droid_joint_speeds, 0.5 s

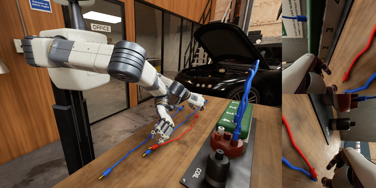R joints 85 2 -121 84 72 -112 104, 469 -112 860, -40 -58 -71, 82 -57 0, 10, tips 15 29 125, 15 65 126, 7 43 75, -10 40 66, -21 39 59. L joints 52 34 -71 91 3 -84 31, 639 260 861, 14 70 -71, -98 19 0, 16, tips 15 -25 125, 15 -68 126, 7 -43 74, -10 -40 66, -21 -39 59. Torso joints 714. Base. Camera 582 -568 1202, -34 89 -30, 94 35 -3

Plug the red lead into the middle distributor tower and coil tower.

[-0.24, -0.13, 0.00, -0.39, -0.03, -0.10, -0.09, 0.89, 0.000, 0.000, 0.000, 0.000, 0.000, 0.000, 0.000, 0.000, 0.000, 0.000, 0.000, 0.000, 0.000, 0.000, 0.000, -0.08, -0.07, -0.08, -0.17, -0.10, 0.11, 0.13, 0.84, 0.000, 0.000, 0.000, 0.000, 0.000, 0.000, 0.000, 0.000, 0.000, 0.000, 0.000, 0.000, 0.000, 0.000, 0.000, 0.002, 0.000, 0.000, 0.000]
